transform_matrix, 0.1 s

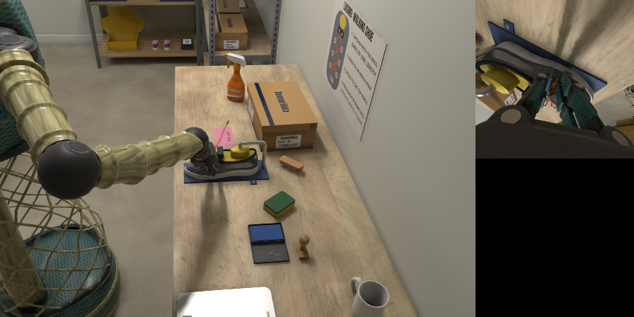R 513 -531 78, 47 25 -85, -79 54 -28, 18. Base. Camera -181 -1414 1032, 53 57 -63, 75 -66 4
matrix: -0.387 -0.793 0.471 0.513 -0.802 0.541 0.253 -0.531 -0.456 -0.279 -0.845 0.078; gripper: 0.018
base: 0.000 0.000 0.000

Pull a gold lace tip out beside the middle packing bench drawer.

matrix: -0.387 -0.792 0.471 0.515 -0.803 0.541 0.250 -0.531 -0.453 -0.282 -0.846 0.076
